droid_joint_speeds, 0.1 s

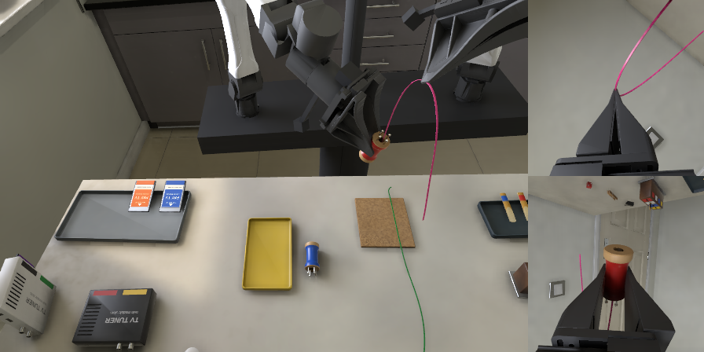R joints 28 -3 113 6 73 -6, 437 -48 252, 62 66 -42, -72 70 3, 22. L joints 31 20 52 41 88 55, 498 -14 423, 77 -51 -39, 4 65 -76, 0. Camera 870 -182 671, -67 -8 -74, -1 100 -10

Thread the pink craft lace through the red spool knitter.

[0.01, 0.00, -0.02, 0.06, 0.01, 0.00, 0.84, 0.00, 0.00, 0.00, 0.00, 0.00, 0.00, 1.00]
